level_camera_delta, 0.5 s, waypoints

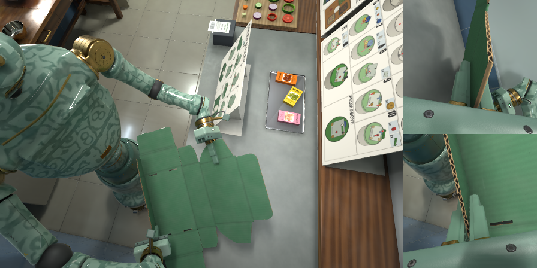R -209 880 -30, -16 81 56, 97 2 25, 3. L 22 767 205, 29 24 -92, -50 -79 -36, 2. Base. Camera 975, -4 93 37, 100 4 0

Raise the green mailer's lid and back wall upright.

R512519508488510495497 L463499482498520454498 B500500500
